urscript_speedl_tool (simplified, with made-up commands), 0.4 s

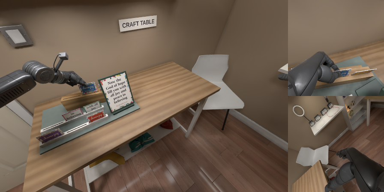R 395 185 228, -6 47 88, 89 42 -16, 96, tips 15 -12 123, 21 106 124, 4 106 125, -13 107 122, -28 104 102. L -338 378 520, 52 83 21, 48 -8 -88, 0, tips 15 -39 124, 17 -50 125, 7 -45 63, -10 -43 56, -22 -42 51. Base. Camera 536, -1 67 74, 100 2 0

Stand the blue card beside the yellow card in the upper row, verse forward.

right: speedl(in_tool([0.000, 0.000, -0.001, 0.00, 0.00, 0.00]), a=5)
right: rq_move(0)
right: set_thumb([0.000, 0.000, 0.000])
right: set_index([0.000, 0.000, 0.000])
right: set_middle([0.000, 0.000, 0.000])
right: set_ring([0.000, 0.000, 0.000])
right: set_little([0.000, 0.000, 0.000])
left: speedl(in_tool([0.000, 0.001, 0.000, 0.00, 0.00, 0.00]), a=5)
left: rq_move(255)
left: set_thumb([-0.002, -0.004, 0.001])
left: set_index([-0.001, 0.003, -0.001])
left: set_middle([0.000, 0.000, 0.000])
left: set_ring([0.000, 0.000, 0.000])
left: set_little([0.000, 0.000, 0.000])
set_base([0.000, 0.000, 0.000])
